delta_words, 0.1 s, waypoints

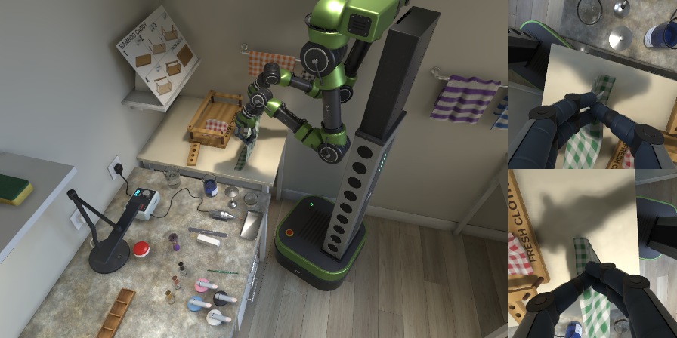R 20 1019 1337, 3 100 -1, 94 -3 -33, 0, tips 0 -5 146, 12 0 147, -12 6 147. L -29 1018 1131, 3 100 -1, -100 3 6, 0, tips 0 7 144, 12 -4 146, -12 -3 146. Base. Camera 1219, 0 73 68, 100 0 0

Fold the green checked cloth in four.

R left 6 up 10 away 2t500514493i500489495m500488495 L left 6 up 7 away 2 tipleft 1t500491496i500508496m500509496 B500500500
